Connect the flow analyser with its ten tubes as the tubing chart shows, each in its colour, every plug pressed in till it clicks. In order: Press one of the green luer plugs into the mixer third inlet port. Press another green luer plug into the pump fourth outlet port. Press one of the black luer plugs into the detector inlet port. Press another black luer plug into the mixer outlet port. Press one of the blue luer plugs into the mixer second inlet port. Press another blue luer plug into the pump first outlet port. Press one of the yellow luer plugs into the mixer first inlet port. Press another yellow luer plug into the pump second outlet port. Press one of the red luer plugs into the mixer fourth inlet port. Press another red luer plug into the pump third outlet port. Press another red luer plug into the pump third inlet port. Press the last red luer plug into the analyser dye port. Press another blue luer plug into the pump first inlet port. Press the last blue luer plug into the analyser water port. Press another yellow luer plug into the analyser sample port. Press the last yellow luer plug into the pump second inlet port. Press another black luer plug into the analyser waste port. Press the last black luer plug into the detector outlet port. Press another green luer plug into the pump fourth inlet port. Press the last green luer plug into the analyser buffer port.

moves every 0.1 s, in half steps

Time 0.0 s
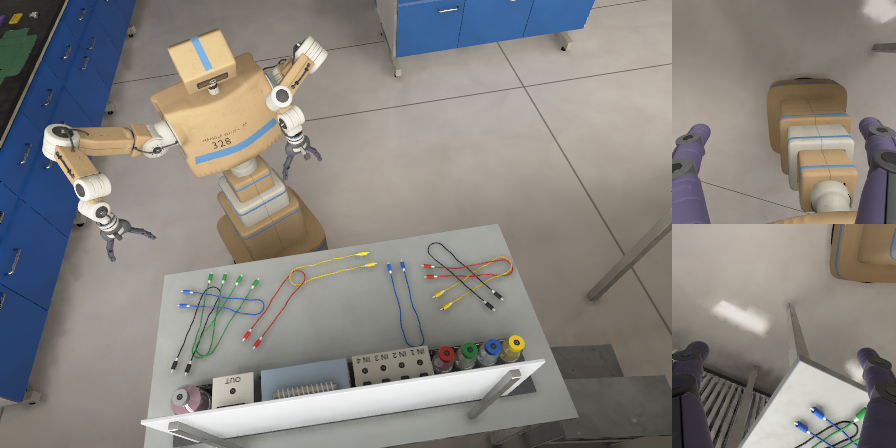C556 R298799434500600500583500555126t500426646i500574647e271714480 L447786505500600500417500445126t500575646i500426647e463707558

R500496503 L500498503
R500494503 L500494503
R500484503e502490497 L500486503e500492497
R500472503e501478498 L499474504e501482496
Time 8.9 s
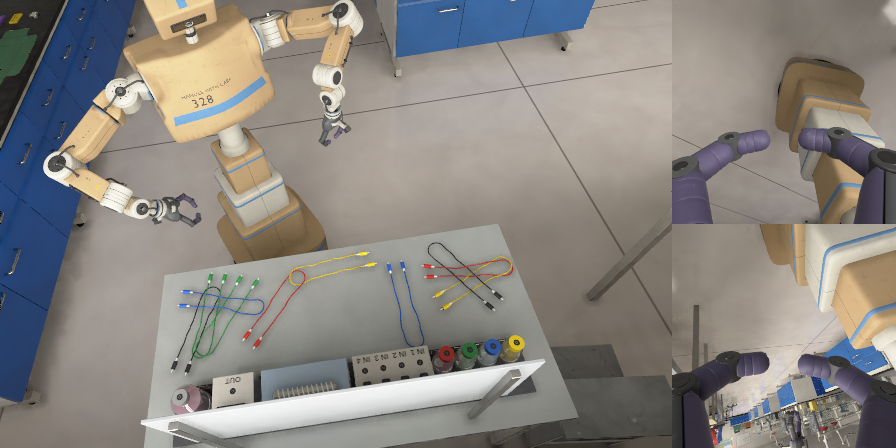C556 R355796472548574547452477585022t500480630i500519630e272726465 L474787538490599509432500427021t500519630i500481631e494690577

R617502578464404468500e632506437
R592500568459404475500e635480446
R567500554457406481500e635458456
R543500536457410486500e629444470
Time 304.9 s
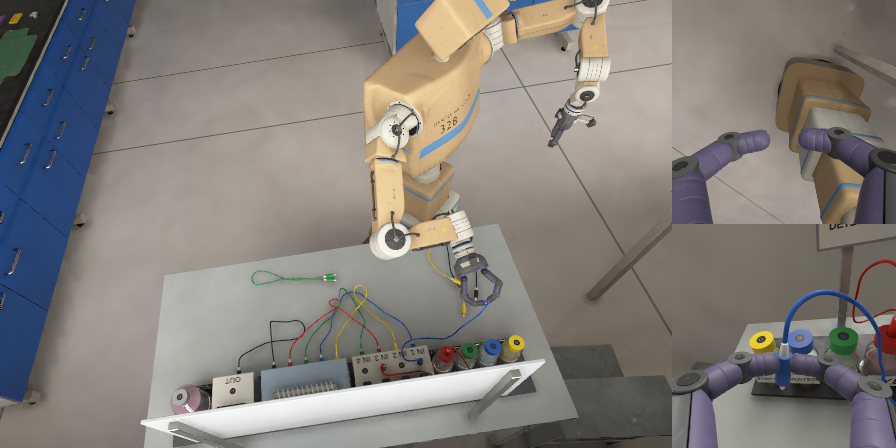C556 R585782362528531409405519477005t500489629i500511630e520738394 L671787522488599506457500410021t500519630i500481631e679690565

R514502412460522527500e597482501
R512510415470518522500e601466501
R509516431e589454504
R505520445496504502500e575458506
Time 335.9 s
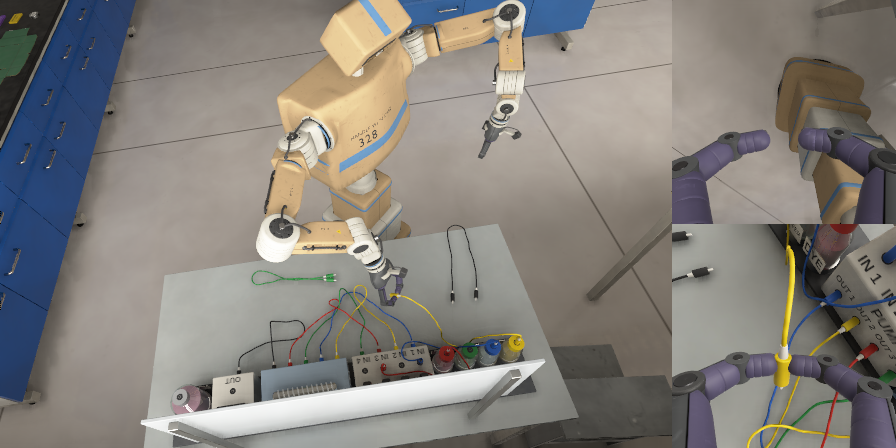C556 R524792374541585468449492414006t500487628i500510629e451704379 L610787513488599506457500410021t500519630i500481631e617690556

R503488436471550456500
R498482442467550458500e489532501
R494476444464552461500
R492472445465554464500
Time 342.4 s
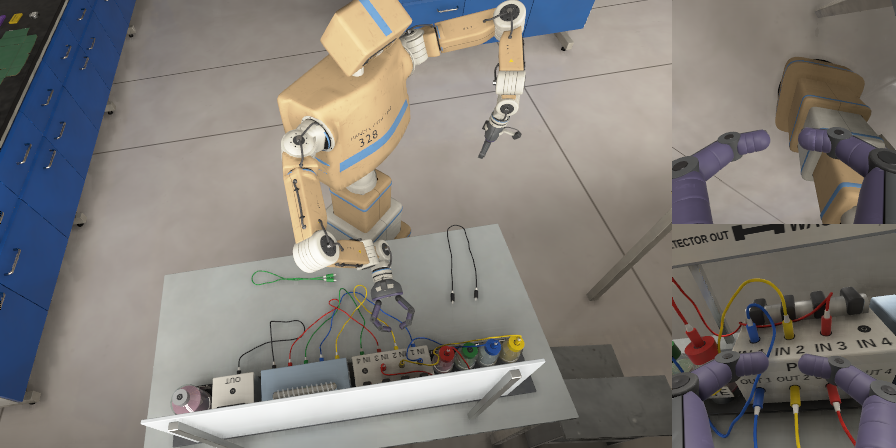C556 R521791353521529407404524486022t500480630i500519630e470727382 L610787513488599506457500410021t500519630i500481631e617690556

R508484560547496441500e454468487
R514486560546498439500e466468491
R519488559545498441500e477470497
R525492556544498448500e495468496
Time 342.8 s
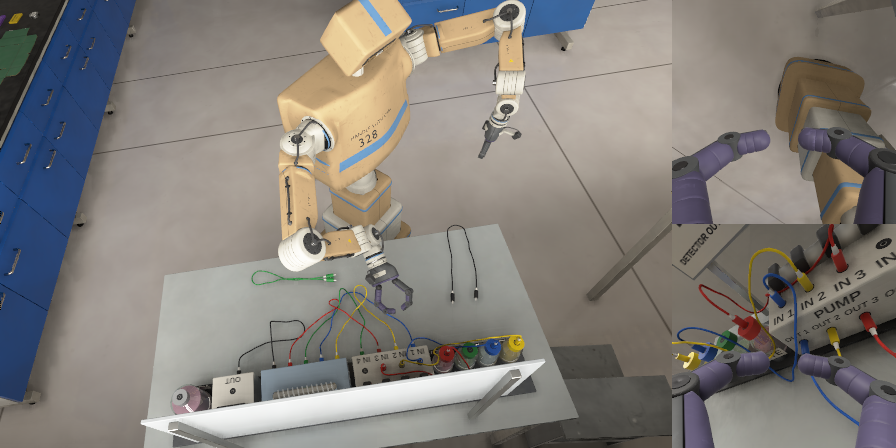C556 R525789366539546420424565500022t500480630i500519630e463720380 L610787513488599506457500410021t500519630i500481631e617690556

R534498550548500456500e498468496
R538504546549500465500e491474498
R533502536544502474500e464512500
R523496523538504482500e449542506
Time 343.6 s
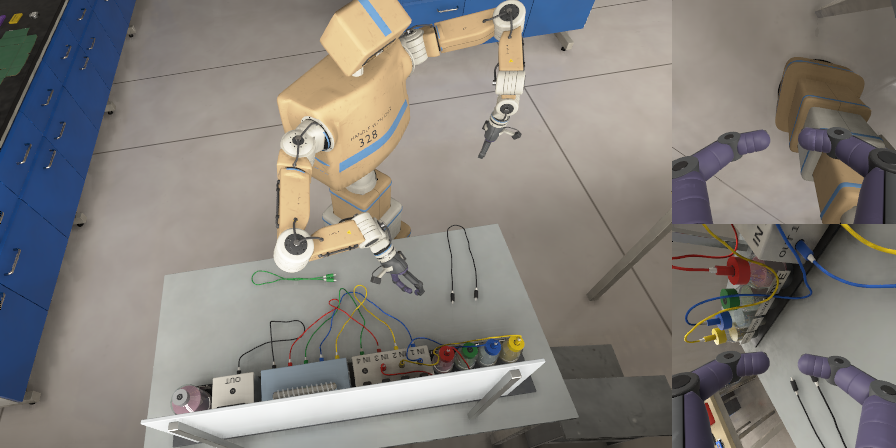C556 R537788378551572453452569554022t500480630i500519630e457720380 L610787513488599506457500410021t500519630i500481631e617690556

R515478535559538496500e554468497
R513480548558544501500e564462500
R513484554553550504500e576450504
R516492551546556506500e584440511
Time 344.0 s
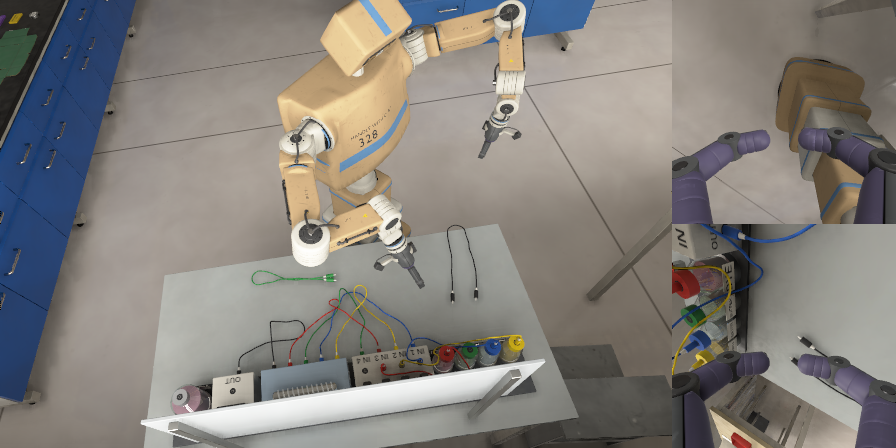C556 R540786389538588471478539589022t500480630i500519630e469712380 L610787513488599506457500410021t500519630i500481631e617690556

R524500547541564507500e595438522
R527506540532568508500e595442532
R530510537528572507500e591446540
R528514532523574506500e584478542
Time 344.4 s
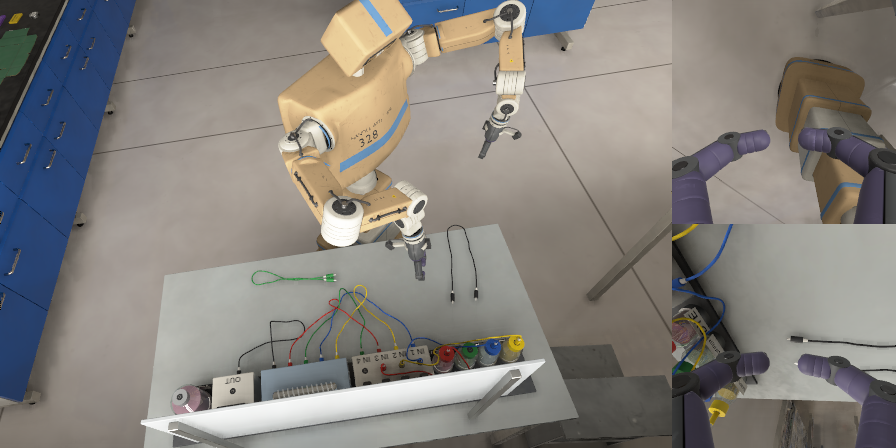C556 R545788397521595477525517595022t500480630i500519630e488700386 L610787513488599506457500410021t500519630i500481631e617690556

R529518531519576502500e574496541
R529522531516578502500e572504545
R529522528512576502500e565510544
R527522527508576499500e559512547
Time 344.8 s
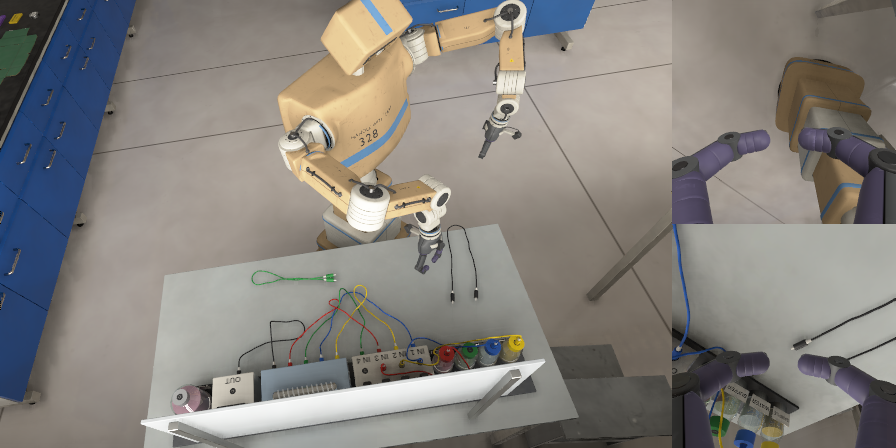C556 R552793403506598480574509567022t500480630i500519630e503700395 L610787513488599506457500410021t500519630i500481631e617690556

R529528528508578496500e552522544
R529530528508576496500e548526543
R532532528507576495500e546530545
R532536528503572492500
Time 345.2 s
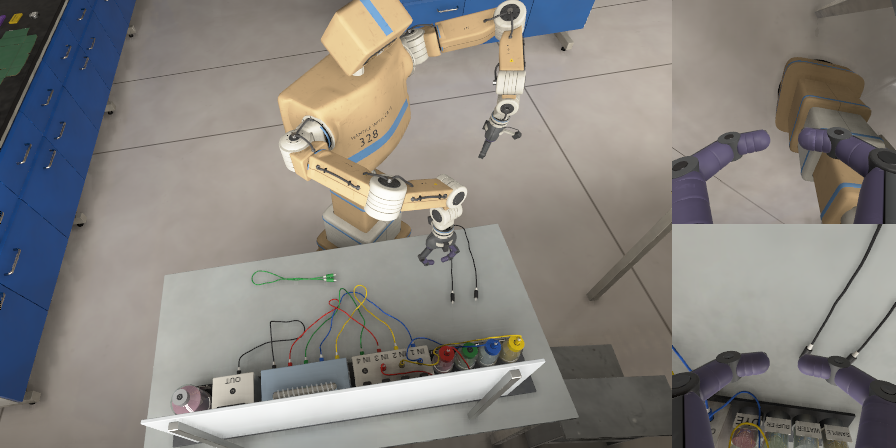C556 R559801410498599484599504516022t500480630i500519630e514705405 L610787513488599506457500410021t500519630i500481631e617690556

R528532525503562492500
R524526522503548492500
R511516512502526494500
hold
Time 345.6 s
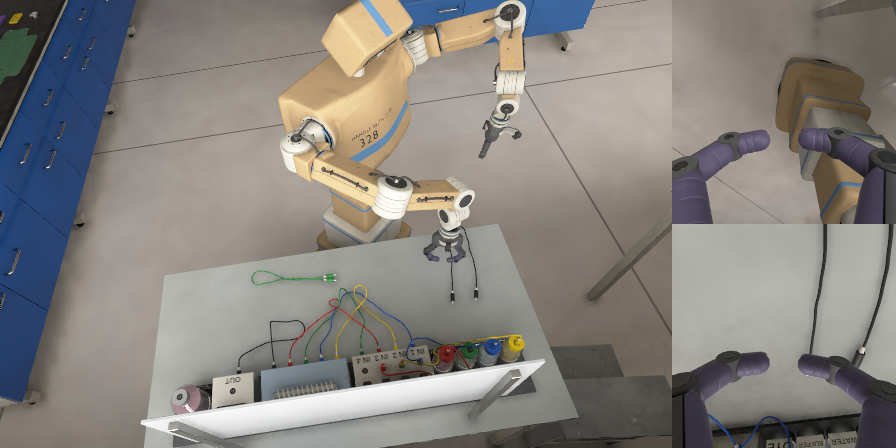C556 R564806413498599487599501487022t500480630i500519630e519712411 L610787513488599505457500410021t500519630i500481631e617690557

hold
hold
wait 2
R494498501
hold
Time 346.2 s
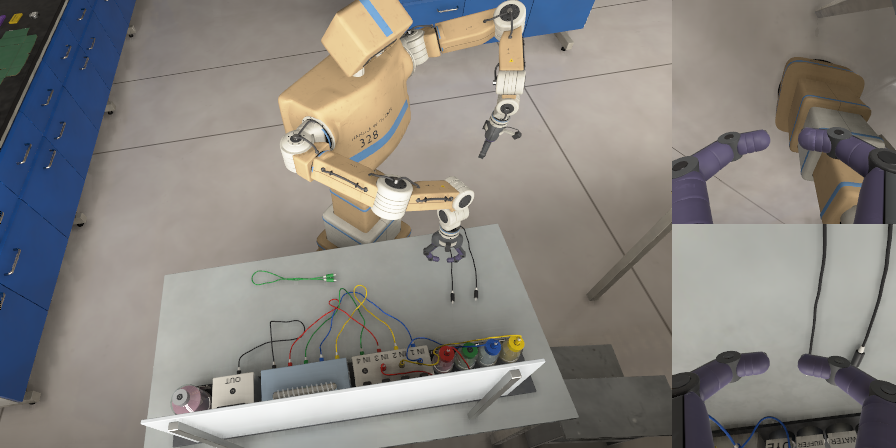C556 R563806413498599486599500487022t500480630i500519630e518712411 L610787513488599506457500410021t500519630i500481631e617690557

R496498499
hold
hold
hold
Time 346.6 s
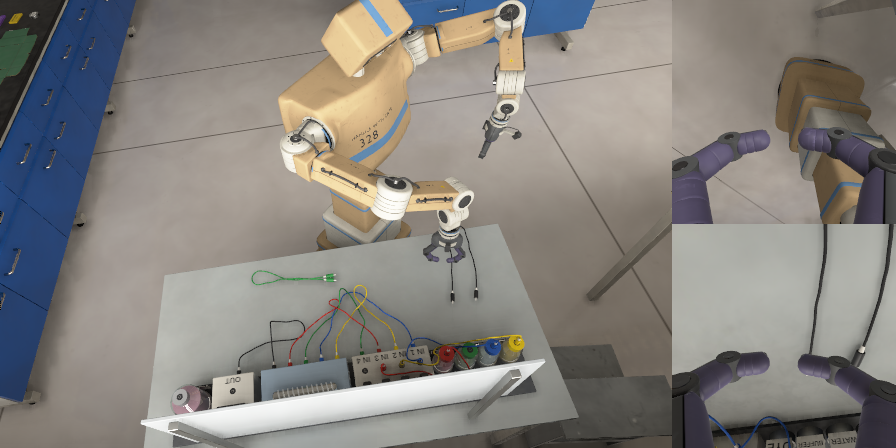C556 R563806413498599487599500487022t500480630i500519630e518712411 L610787513488599506457500410021t500519630i500481631e617690557

B502500500
B508500500
B516501500
B524501500
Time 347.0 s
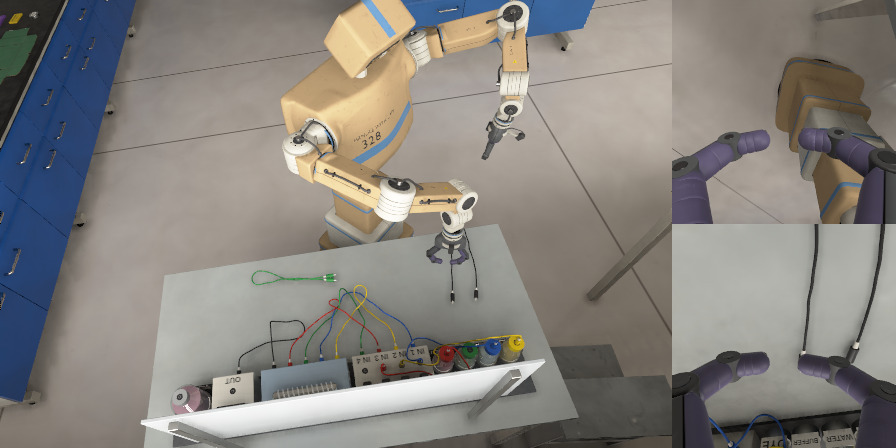C556 R567806410498599486599500487022t500480630i500519630e521712409 L613787510488599505457500410021t500519630i500481631e620690554

B530501500
B535501500
B537501500
B537501500
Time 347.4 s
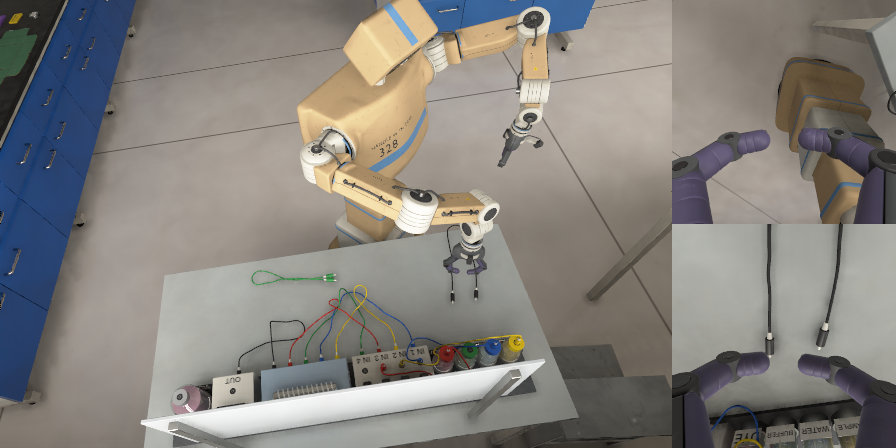C556 R579806401498599487599500487022t500480630i500519630e533713400 L626787501487599506457500410021t500519630i500481631e631690545

B535501500
B532501500
B526501500
B519501500
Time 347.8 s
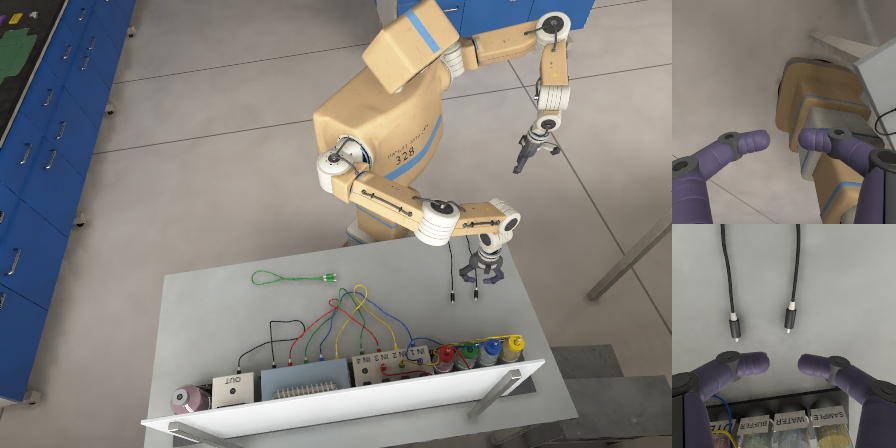C556 R589806393498599487599500487022t500480630i500519630e543712392 L636787493487599506457500410021t500519630i500481631e642690538

B512500500
hold
hold
hold
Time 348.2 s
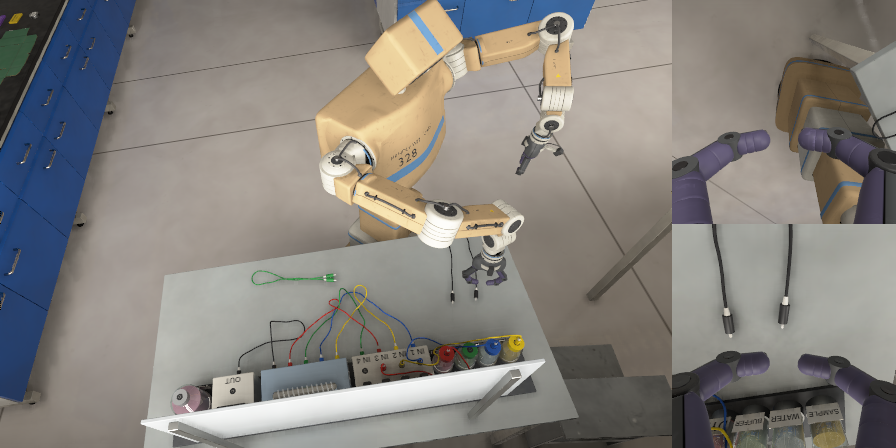C556 R590806392498599486599500487022t500480630i500519630e546712389 L637787492488599505457500410021t500519630i500481631e645690536

hold
hold
R499520502500502500500
R496542505500506500500
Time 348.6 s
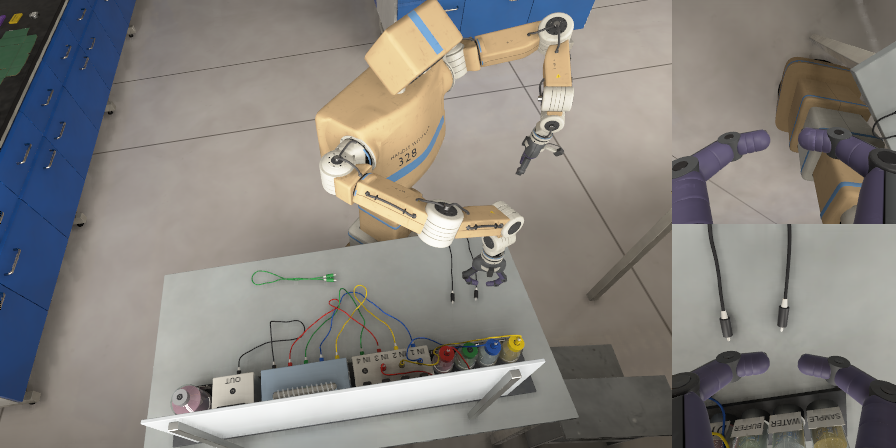C556 R591809392498599487599500486022t500480630i500519630e546714390 L637787492488599506457500410021t500519630i500481631e645690535

R497560508500508500500
R497568508498510499500
R498558506498508499500
R498542503
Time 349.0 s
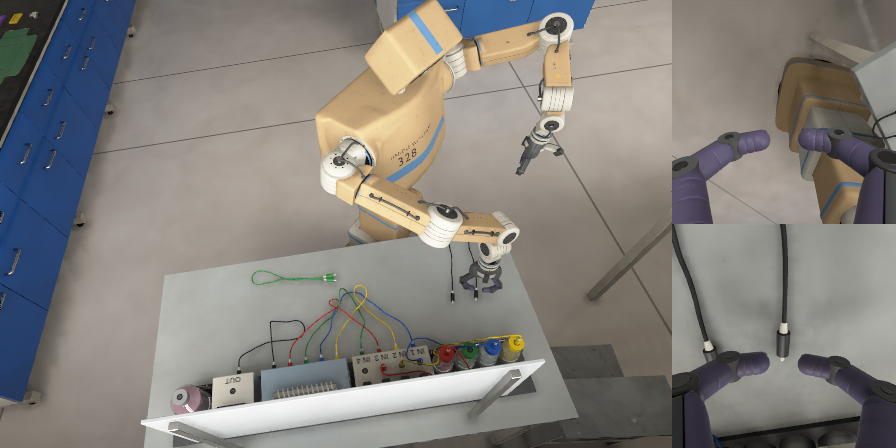C556 R591823394496599486598501480022t500480630i500519630e548724396 L637787492488599505457500410021t500519630i500481631e644690535

R496530502
R496526502
R496524502
R497520500
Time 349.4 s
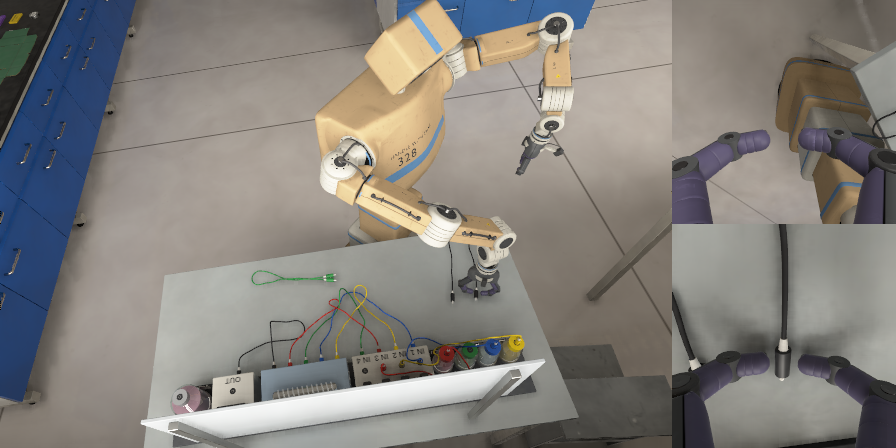C556 R591829394497599486598501480022t500480630i500519630e548729399 L637787492488599506457500410021t500519630i500481631e644690535

R497510500
R496500499
hold
Ri500501501
Rt500504501i500496501
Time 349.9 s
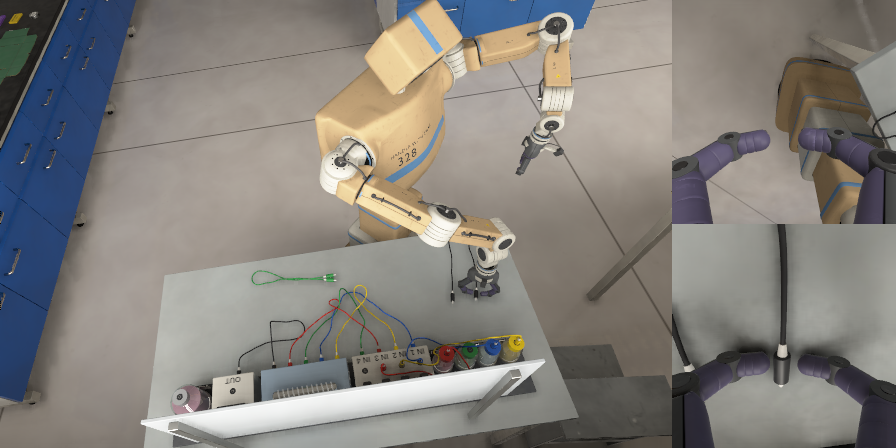C556 R591830394497599486598500480021t500481630i500518630e548730400 L637787492488599506457500410021t500519630i500481631e644690535

Rt500504500
Rt500504500i500495500
Rt500503500i500495500
Rt500503500i500495500
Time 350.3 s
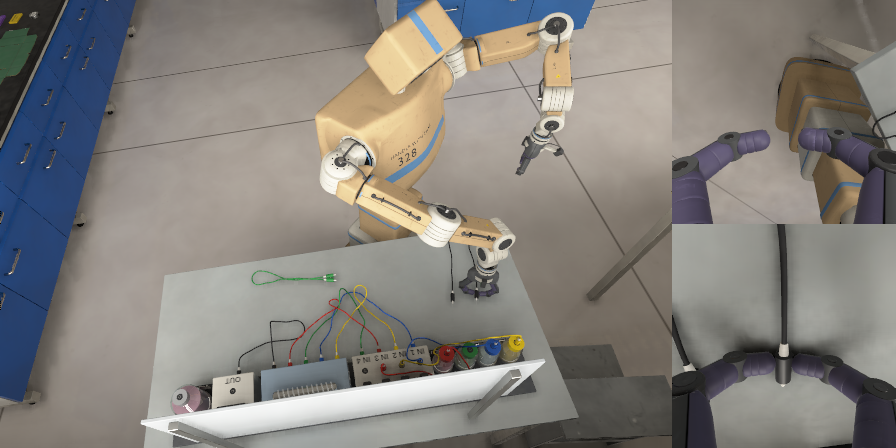C556 R591830394497599486598500480011t500485630i500513630e548730400 L637787492488599506457500410021t500519630i500481631e644690535

Rt500500501i500498500
Rt500505496i500489494
Rt500513491i500479485
Rt500518486i500472477
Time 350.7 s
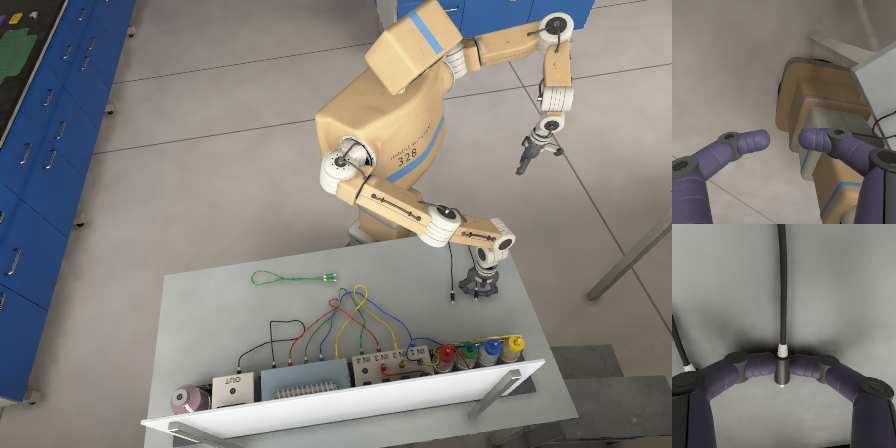C556 R591830394497599486598500480007t500487629i500510629e548730400 L637787492488599506457500410021t500519630i500481631e644690535

Ri500474479
Rt500519488i500473480
hold
hold
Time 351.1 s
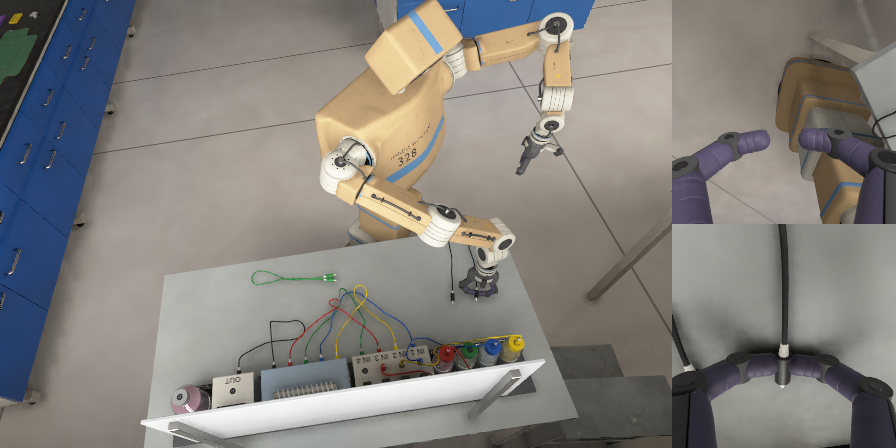C556 R591830394497599486598500480006t500488628i500511629e548730400 L637787492488599505457500410021t500519630i500481631e644690535

R497470500i500472479
R494440501503500500500
R494410501514498498500e489434450
R492388501525494497500
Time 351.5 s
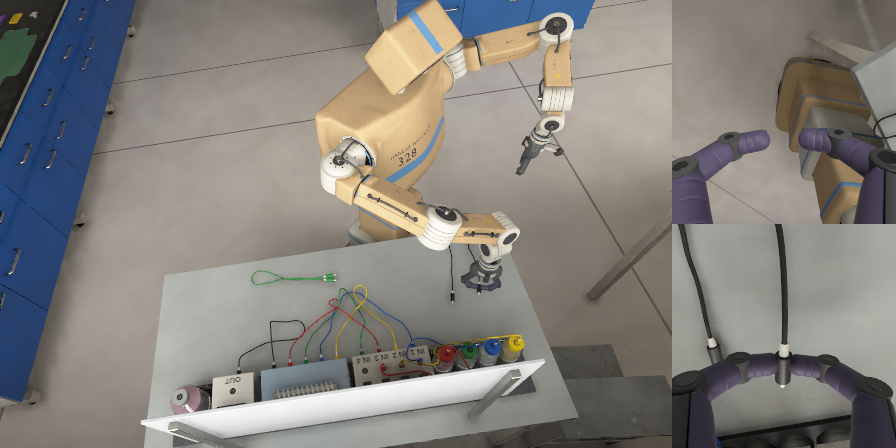C556 R591816394498600492598500481006t500488629i500511629e547722393 L637787492487599505457500410021t500519630i500481631e644690535

R488374503534492496500
R485370506537494496500
R483370509537496492500e447428445
R480370509537498486500e436430446
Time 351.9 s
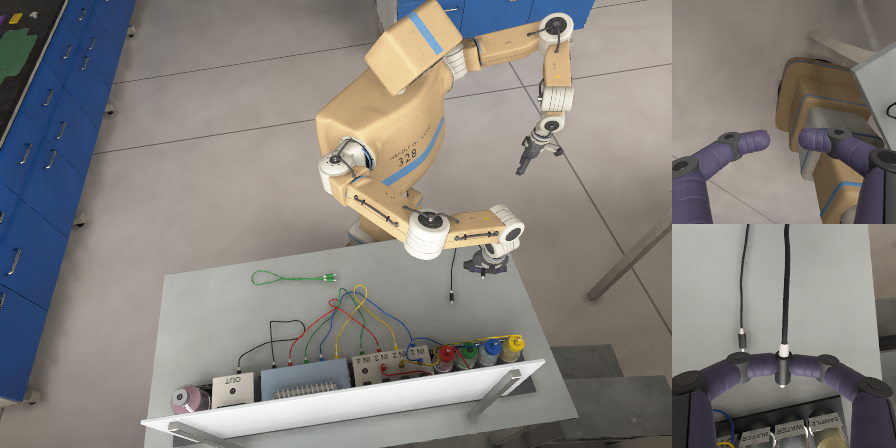C556 R589789396505598517599498485006t500488629i500511629e536705378 L637787492487599506457500410021t500519630i500481631e644690536

R480372509539498483500e427446447
R481370508542500480500e423464452
R480376509540502478500e423476459
R477374510541500474500
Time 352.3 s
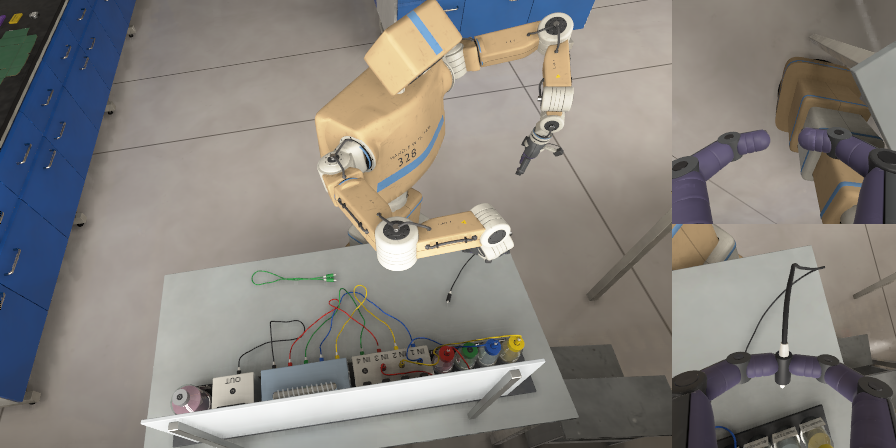C556 R585761398520588544598486483006t500488629i500511629e518696367 L637787492487599506457500410021t500519630i500481631e644690536

R474372510541498471500
R474376510539496470500
R474380510536492467500
R474384510532490467500
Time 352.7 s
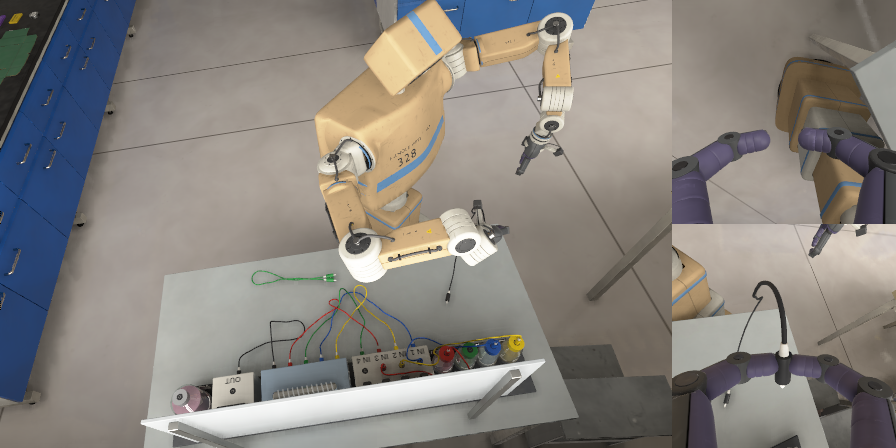C556 R581735400536567565593469480006t500488629i500511629e501696361 L637787492488599506457500410021t500519630i500481631e644690536

R477400510525490472500
R480416509519490477500
R478410511514488473500
R476400511511486468500
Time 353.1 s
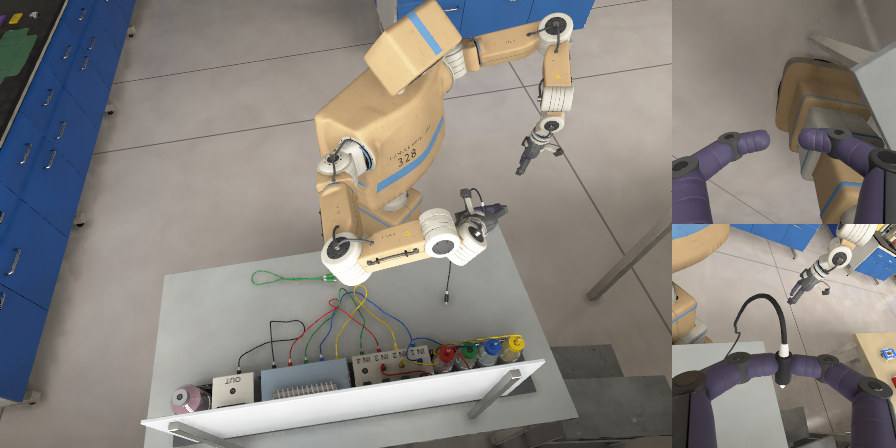C556 R576715402543550575586453483006t500488629i500511629e492696359 L637787492488599506457500410021t500519630i500481631e644690535

R474386513507484462500
R474380513504484460500
R474376513500486459500
R477376513495488458500
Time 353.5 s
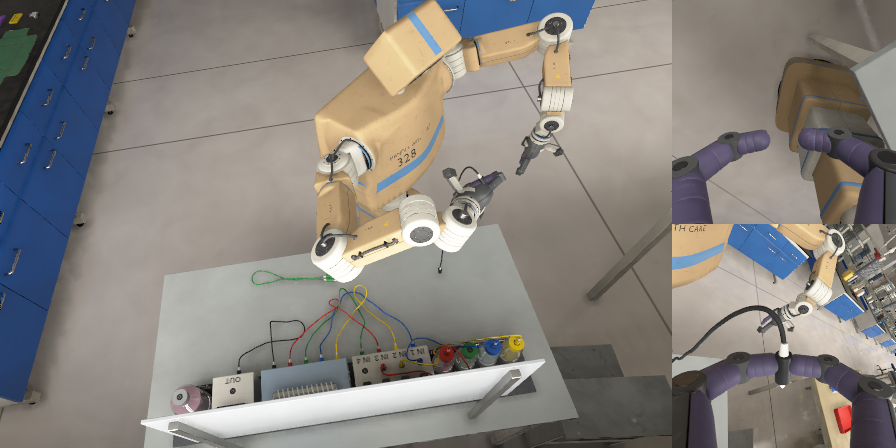C556 R571688404547536580570429491006t500488629i500511629e487693360 L637787492488599506457500410021t500519630i500481631e644690535

R477376513492490458500e490462510
R480384512493494461500
R484400510493498467500
R488428508494500475500
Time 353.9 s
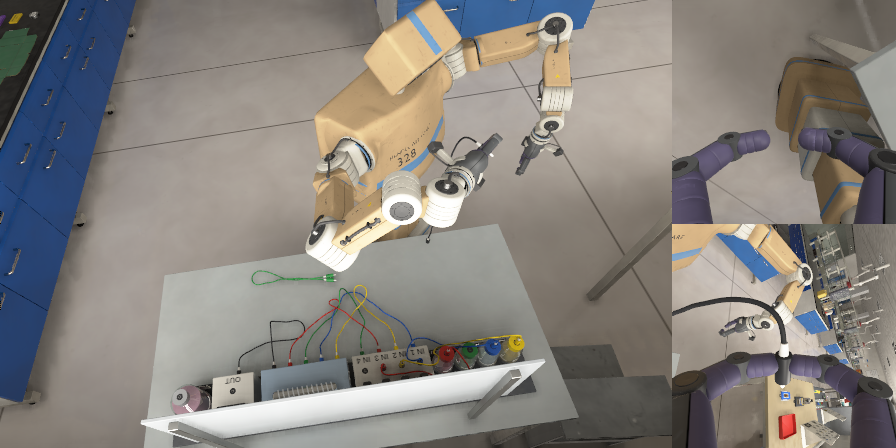C556 R568665406553528580549413498006t500488629i500511629e485685362 L637787492488599506457500410021t500519630i500481631e644690535

R493458505498500486500
hold
R499496502501500498500
hold
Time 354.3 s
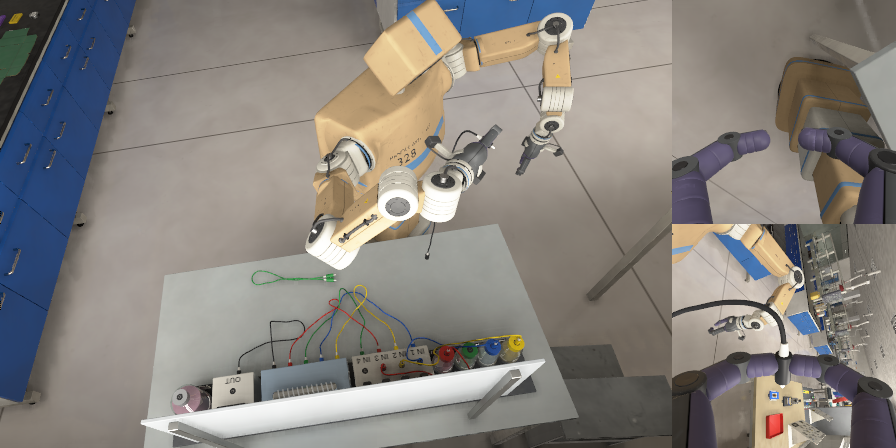C556 R567662406554526580545411499006t500488629i500511629e485684362 L637787492488599506457500410021t500519630i500481631e644690535

hold
hold
R499500504
R501500506
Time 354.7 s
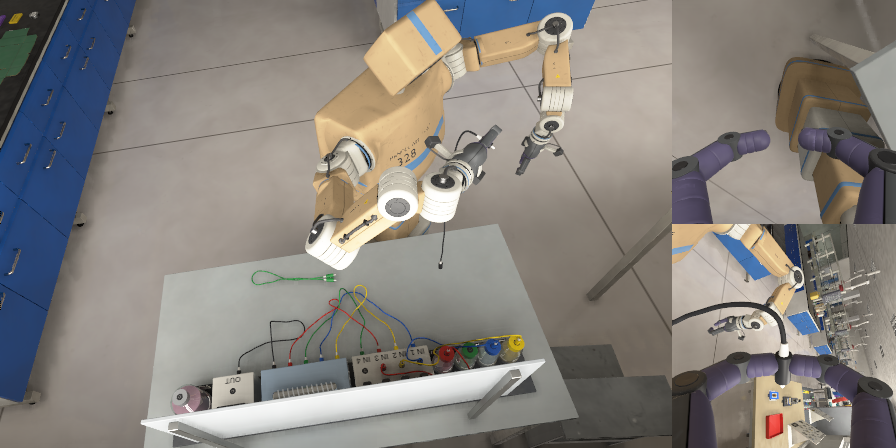C556 R567662406554526580545411498006t500488629i500511629e485684362 L637787492488599506457500410021t500519630i500481631e644690535

hold
hold
hold
hold
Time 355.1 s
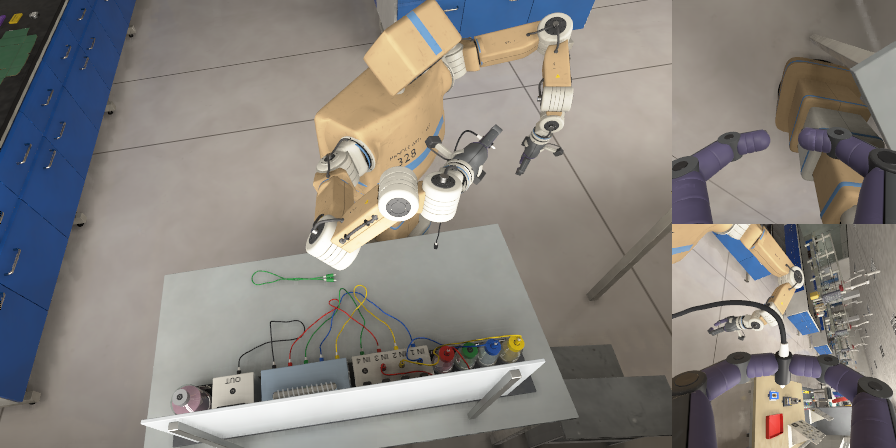C556 R567662407554526580545411498006t500488629i500511629e486684362 L637787492488599506457500410021t500519630i500481631e644690535

hold
hold
hold
B498497498
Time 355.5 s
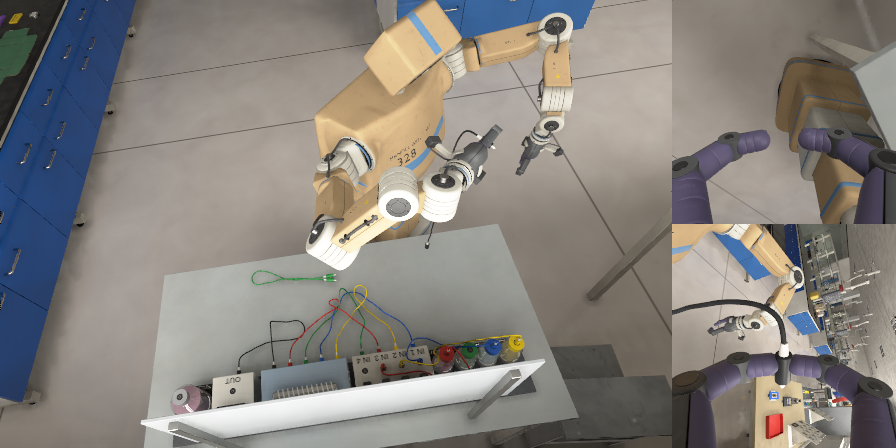C556 R567662407554526580545411498006t500488629i500511629e486684362 L637787492488599506457500410021t500519630i500481631e644690535

B494492493
B489486487
B484479482
B478473476
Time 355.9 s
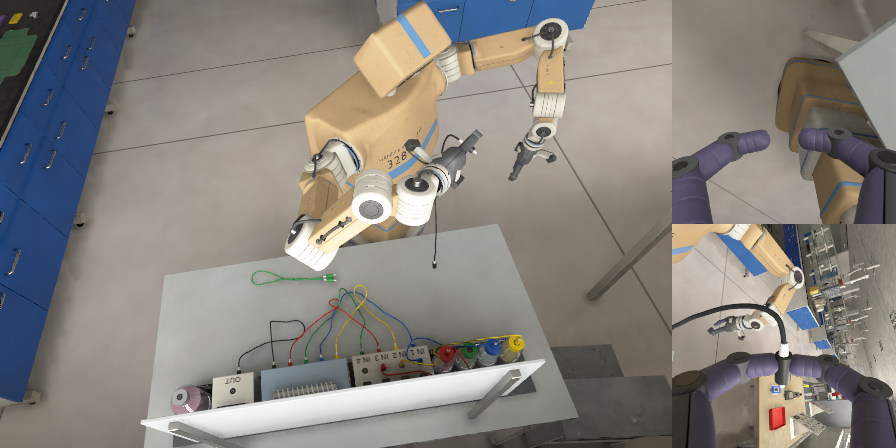C556 R555662403557526578545411496006t500488629i500511629e473684362 L628787485488599506453499412021t500519630i500481631e639690530

B474469472
B470463468
B466459464
B464457461
